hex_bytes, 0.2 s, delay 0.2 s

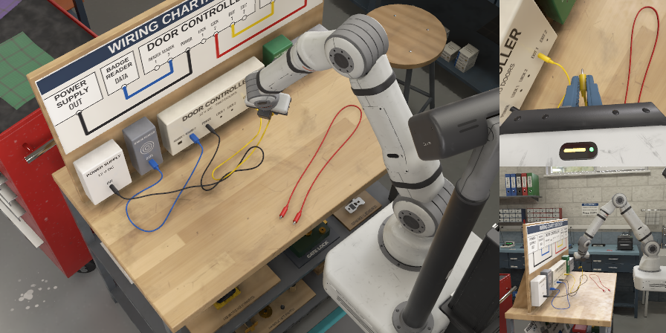R 28 1367 1162, 14 88 45, 95 0 -30, 11. Base. Camera 1517, -2 81 58, 100 3 0

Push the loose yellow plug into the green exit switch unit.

9628DA8BE9677F56B9FFE800800800
